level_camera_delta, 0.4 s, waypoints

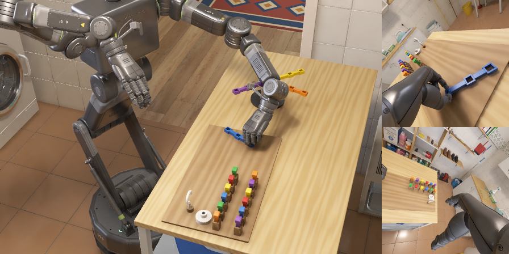R -202 975 1369, 0 100 0, 68 0 -73, 96, tips 15 -12 123, 21 106 124, 4 106 125, -13 107 122, -28 104 102. L 182 1322 1526, 1 100 1, 72 -1 70, 3, tips 15 -33 124, 17 -58 125, 6 -44 71, -9 -40 62, -21 -39 56. Base. Camera 1352, -2 63 78, 100 3 0

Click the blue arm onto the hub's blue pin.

R500500500500500500500 L508439536500497501497t502484495i502516494m500500496r499500496l500500497
